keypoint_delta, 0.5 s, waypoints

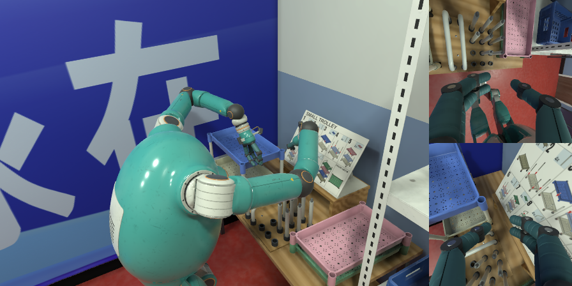R 323 737 1242, 2 73 68, 100 -5 3, 31, tips 0 -25 145, 12 24 147, -12 24 147. L 116 713 1109, 33 87 -37, 33 -47 -82, 34, tips 0 26 146, 12 -25 146, -12 -25 146. Base. Camera 1660, -5 48 88, 99 10 0

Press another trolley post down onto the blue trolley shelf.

R500500500504500500495500500t500500500i500500500m500500500 L470641523503455457564454450t500500500i500500500m500500500 B500500500
